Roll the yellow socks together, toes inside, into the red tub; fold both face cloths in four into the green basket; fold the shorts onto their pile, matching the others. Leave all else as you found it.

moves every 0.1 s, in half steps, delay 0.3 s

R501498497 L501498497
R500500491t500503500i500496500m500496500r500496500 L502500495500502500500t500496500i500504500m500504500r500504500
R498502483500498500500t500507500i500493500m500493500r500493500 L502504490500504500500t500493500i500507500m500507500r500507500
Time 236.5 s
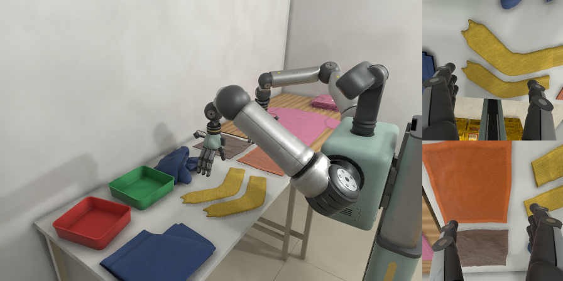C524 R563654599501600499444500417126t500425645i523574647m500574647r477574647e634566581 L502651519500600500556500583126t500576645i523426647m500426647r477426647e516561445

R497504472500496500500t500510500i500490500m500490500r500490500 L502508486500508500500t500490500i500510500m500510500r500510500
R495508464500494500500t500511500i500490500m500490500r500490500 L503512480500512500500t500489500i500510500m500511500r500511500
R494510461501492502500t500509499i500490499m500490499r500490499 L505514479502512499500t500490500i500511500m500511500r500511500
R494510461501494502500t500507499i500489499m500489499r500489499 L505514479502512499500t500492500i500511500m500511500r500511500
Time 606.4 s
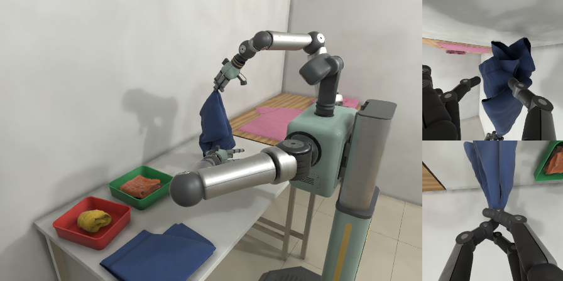C524 R509587593449579535444500417000t500502642i523492641m500517650r477488640e615535592 L511658559520526595402500521047t500537645i523398629m500473646r477402634e484614419

L513504513500492500500
L512504519500490500500
L512506523500492500500
L510506524500492500500
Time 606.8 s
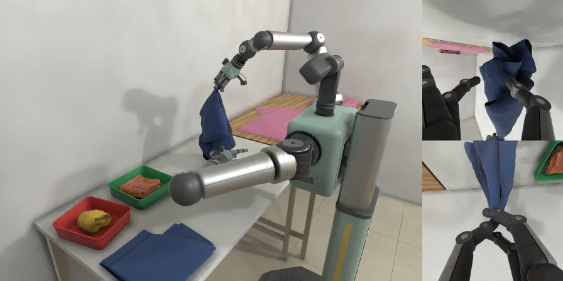C524 R509587593449579535444500417000t500502642i523492641m500517650r477488640e615535593 L515659560513526596401500513047t500534645i523397629m500469647r477398630e483616422

L507506523500492500500
L505504520501494502500
L504502516501496502500
L504502512500496500500
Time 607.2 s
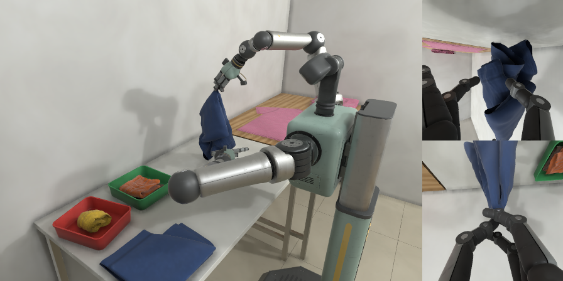C524 R509587593449579535444500417000t500502642i523492641m500517650r477488640e615535593 L516661565507526596400500507047t500533645i523397629m500469646r477398630e482618428

hold
hold
hold
hold
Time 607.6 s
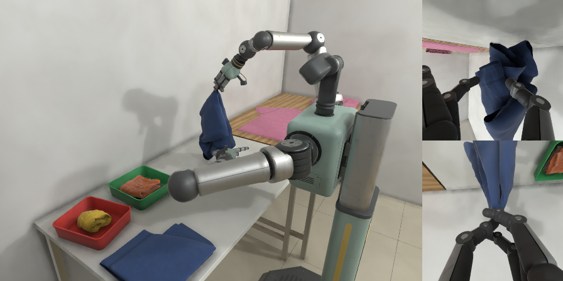C524 R509587593449579535444500417000t500502642i523492641m500517650r477488640e615535593 L517662568504526597400500504047t500533645i523397629m500469646r477398630e481621433

L503498501500502500500t500498500m500501500
L501498502500504500500m500503500r500499499
L501498502500506500500t500491498i500502502m500513497r500501501
L499500503500508500500t500497500i500501500m500502500r500499499
L500500504500510500500t500493498i500501501m500509498r500500499
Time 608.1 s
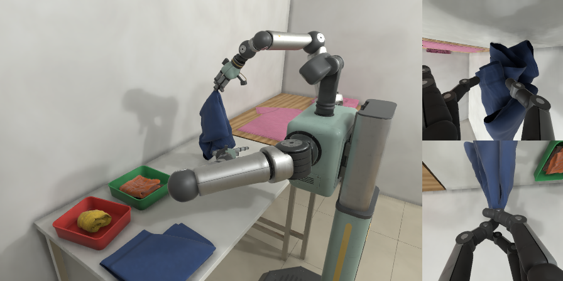C524 R509587593449579535444500417000t500502642i523492641m500517650r477488640e615535593 L517662569505526597400500505045t500533645i523397629m500470646r477398630e481620433

L500498504501510502500t500501501i500500499m500496502r500498498
L500498504501508502500i500497497
L500500504500508500500i500497497m500495501
L500500504500508500500r500496496
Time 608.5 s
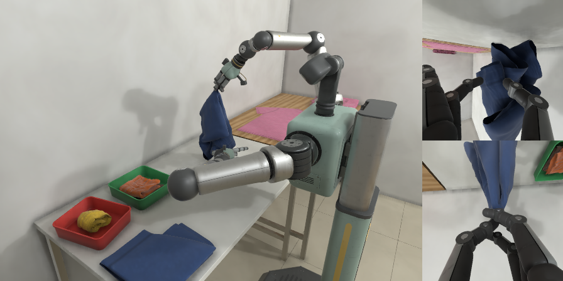C524 R509587593449579535444500417000t500502642i523492641m500517650r477488640e615535593 L516662569511526596401500511033t500527644i523400631m500477645r477400632e480620433

L502498504500510500500
L500498504500510500500
L499500503500508500500r500498498
L499500503500508500500e497492508
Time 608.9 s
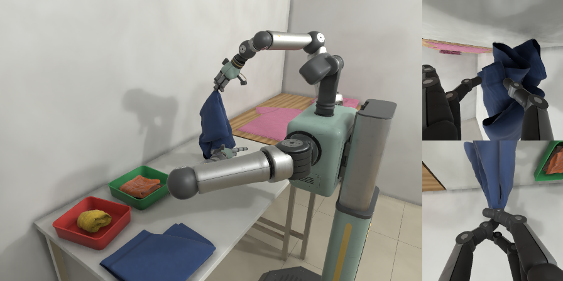C524 R509587593449579535444500417000t500502642i523492641m500517650r477488640e615535593 L516662570517525595402500517039t500529645i523400631m500473646r477400631e480619433

L500498504500508500500e497492513
L500498504500508500500e498496510
L500500504500508500500e497494508
L500498504501510502500
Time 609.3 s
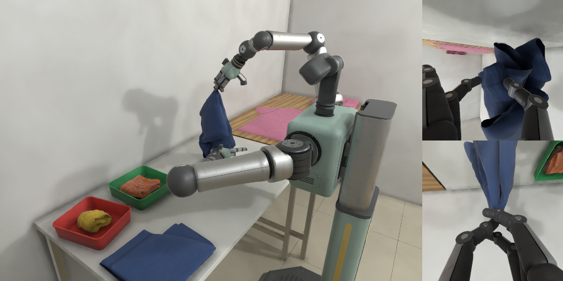C524 R509587593449579535444500417000t500502642i523492641m500517650r477488640e615535593 L515662571523525594403500524040t500529645i523400631m500472646r477400632e480617434

L502498504501510502500
L500500504500508500500
L500500504500508500500
L500498504500508500500
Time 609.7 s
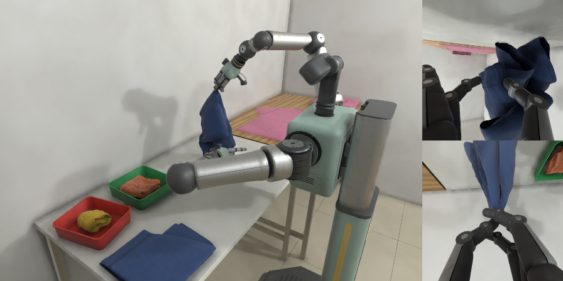C524 R509587593449579535444500417000t500502642i523492641m500517650r477488640e615535592 L515662572530525592405500531040t500529645i523400631m500472646r477400632e479616436

L500498504500508500500
L501500506500510500500
L503500510500508500500
L505502515500504500500
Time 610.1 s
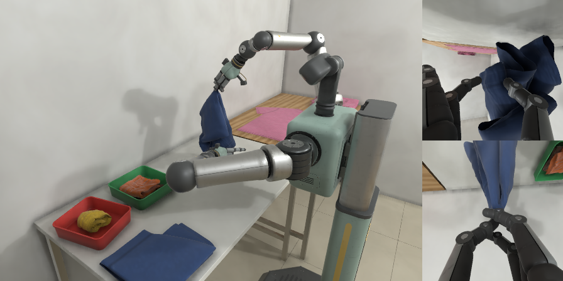C524 R509587593449579535444500417000t500502642i523492641m500517650r477488640e615535593 L515662574536525590407500537040t500529645i523400631m500472646r477400632e479615438

L510504520
L512504523
L509504522
L510504520
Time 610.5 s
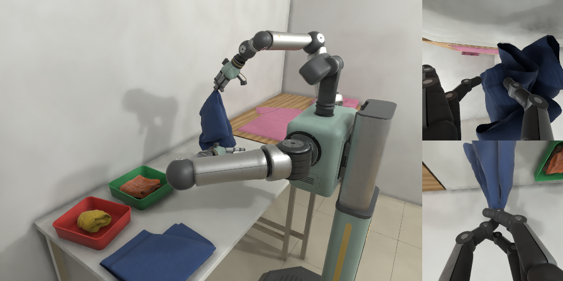C524 R509587593449579535444500417000t500502642i523492641m500517650r477488640e615535592 L516663577540525588409500541040t500529645i523400631m500472646r477400632e478616442

L509502518
L507502514
L505502509
L504500504
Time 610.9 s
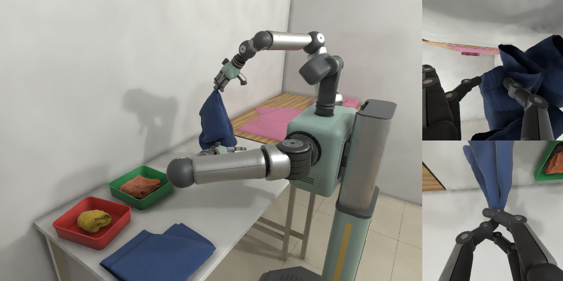C524 R509587593449579535444500417000t500502642i523492641m500517650r477488640e615535592 L517664581540525588409500541040t500529645i523400631m500472646r477400632e478617446

hold
hold
hold
hold
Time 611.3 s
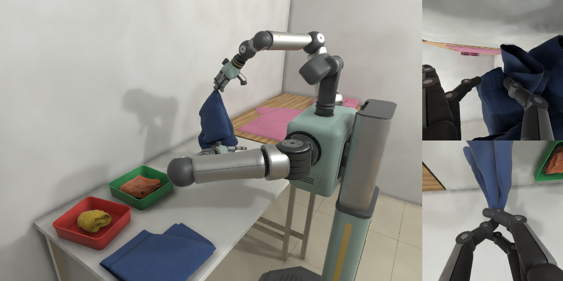C524 R509587593449579535444500417000t500502642i523492641m500517650r477488640e615535592 L518665583540525588409500541040t500529645i523400631m500472646r477400632e478618449

hold
hold
hold
hold
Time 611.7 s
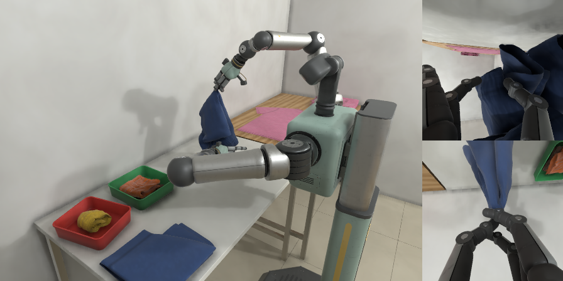C524 R509587593449579535444500417000t500502642i523492641m500517650r477488640e615535592 L518665583540525588409500541040t500529645i523400631m500472646r477400632e478618449

hold
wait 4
L504496494500496500500t500503500m500497500
L504496489500490500500t500506500m500493500
L506494486498486501500t500510500m500490500
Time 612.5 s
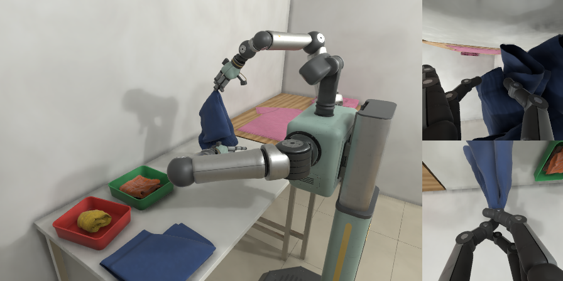C524 R509587593449579535444500417000t500502642i523492641m500517650r477488640e615535593 L518665583540525588409500541040t500529645i523400631m500472646r477400632e478618449

L507492483498482501500t500512500m500489500
L509492482498480501500m500491500
L509494482498482501500e501498484
L507494483498482501500e501498488
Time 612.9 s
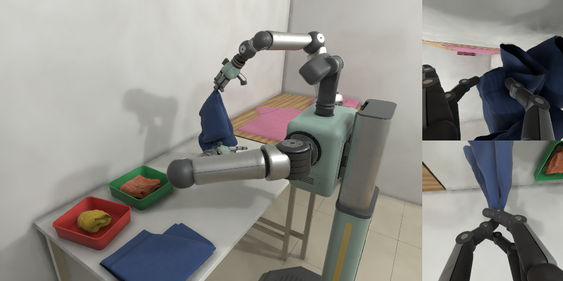C524 R509587593449579535444500417000t500502642i523492641m500517650r477488640e615535592 L518664581532526591406500533052t500535645i523400631m500465646r477400632e478618445

L506494486498484501500m500499500e501500493
L505494488498488501500
L504494491498492501500
L503496496500496500500
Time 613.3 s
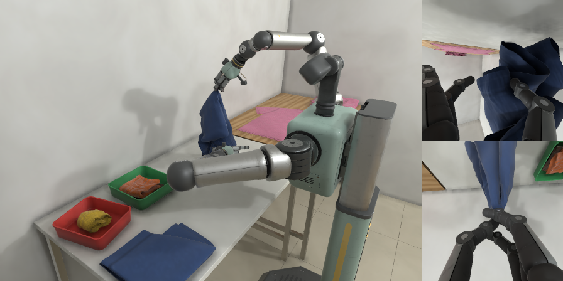C524 R509587593449579535444500417000t500502642i523492641m500517650r477488640e615535593 L519663577519527594402500520066t500542645i523400631m500459646r477400632e479618442

L502498499
hold
hold
hold
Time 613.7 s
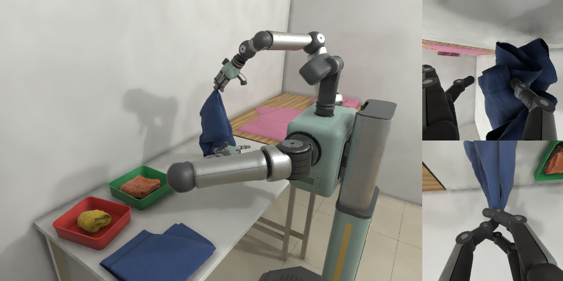C524 R509587593449579535444500417000t500502642i523492641m500517650r477488640e615535592 L520662576514528595401500515067t500543645i523399631m500459646r477400632e479618441

hold
hold
hold
L504498500500498500500
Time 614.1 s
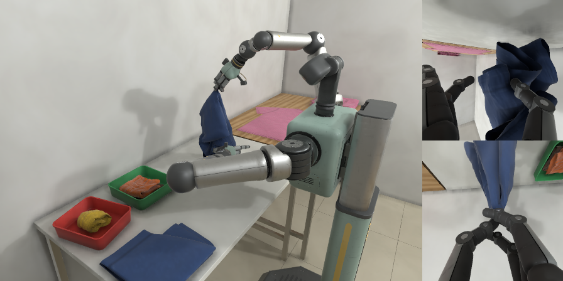C524 R509587593449579535444500417000t500502642i523492641m500517650r477488640e615535592 L519662576514528595401500515067t500543645i523399631m500459646r477400632e479618441

L504498500500494500500
L504498500498492501500
L504500500498490501500
L506498499500490500500
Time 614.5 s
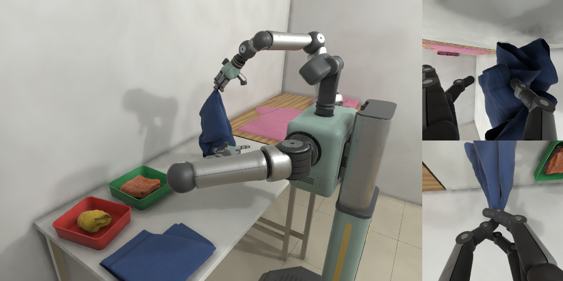C524 R509587593449579535444500417000t500502642i523492641m500517650r477488640e615535592 L520662576513528595401500514067t500543645i523399631m500459646r477400632e479618441

L506498499500490500500
L504498500498490501500
L505500502498490501500
L507500501500490500500
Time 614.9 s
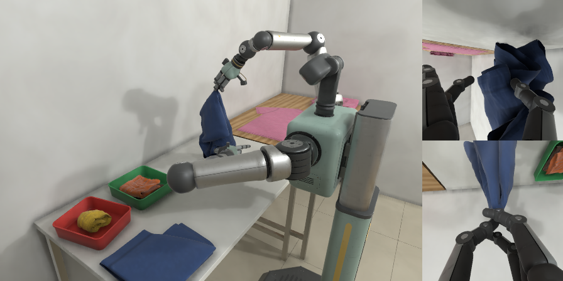C524 R509587593449579535444500417000t500502642i523492641m500517650r477488640e615535592 L520662576506528596400500506067t500543645i523399631m500459646r477400632e479620443

L506498499500490500500
L504498500500490500500
L505498502500490500500
L507498501498490501500
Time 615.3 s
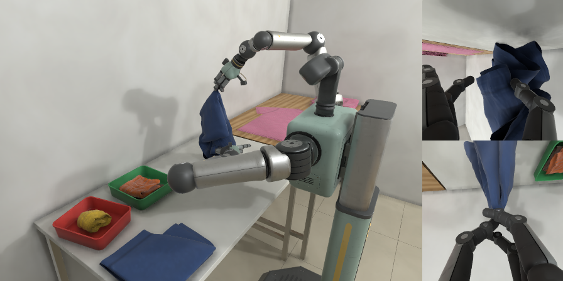C524 R509587593449579535444500417000t500502642i523492641m500517650r477488640e615535592 L521662576499529596400500499067t500543645i523399631m500459646r477400632e479622445

L506498499498490501500
L504498500500490500500
L504498500500490500500
L505500502498490501500
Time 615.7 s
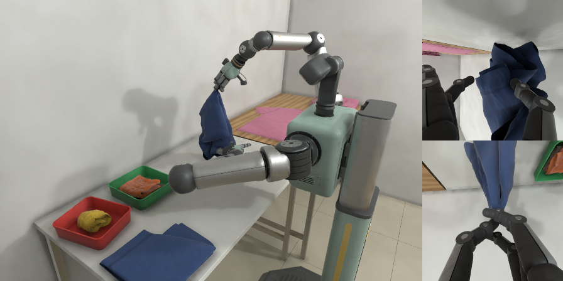C524 R509587593449579535444500417000t500502642i523492641m500517650r477488640e615535592 L521662576491530595400500491067t500543645i523399631m500459646r477400632e479624448

L504500504498490501500
L504500507500490500500e502506526
L501502511500488500500
L502502513500488500500
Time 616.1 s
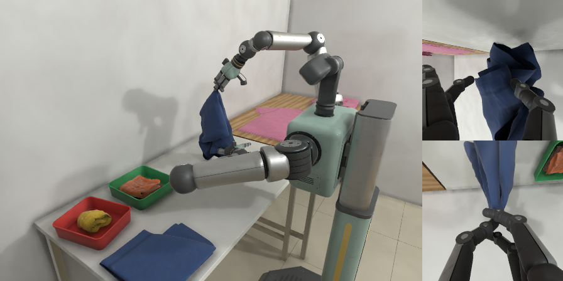C524 R509587593449579535444500417000t500502642i523492641m500517650r477488640e615535592 L522662577484531594401500483067t500543645i523399631m500459646r477400632e479626452

L501502515500490500500
L501502515500492500500
L501502511500492500500
L502502508500492500500
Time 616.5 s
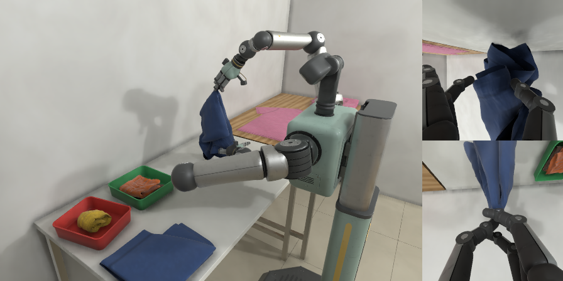C524 R509587593449579535444500417000t500502642i523492641m500517650r477488640e615535593 L522663579477531592403500476067t500543645i523399631m500459646r477400632e480628457

L503502505
L501500502
hold
hold
